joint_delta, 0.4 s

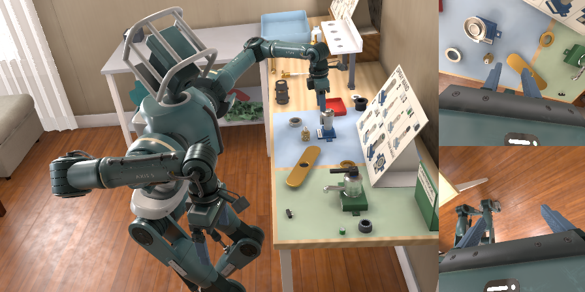R joints 16 124 -2 104 125 -96 10, 317 -450 327, 0 0 -100, 0 -100 0, 110. L joints 117 76 -106 106 -81 95 -128, 416 387 199, 6 -2 -100, 37 -93 4, 40. Torso joints 305. Base. Camera 645 -1052 1023, -35 75 -55, 93 34 -13

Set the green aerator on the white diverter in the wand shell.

L538421502609549450577500 B500500500
